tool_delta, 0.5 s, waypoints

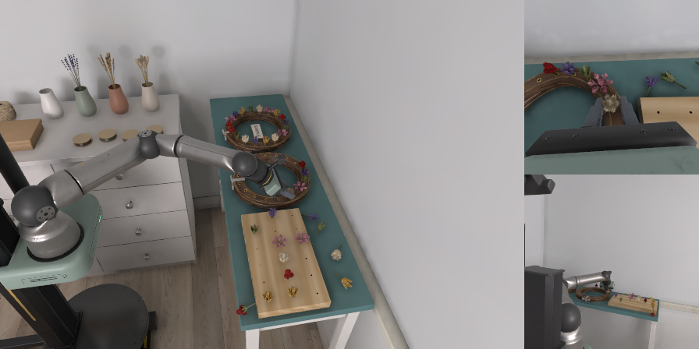R 116 872 882, 69 71 18, 25 0 -97, 30. Base. Camera 928, 2 67 74, 100 -2 0

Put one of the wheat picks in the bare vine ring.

R536518456498500502508 B500500500
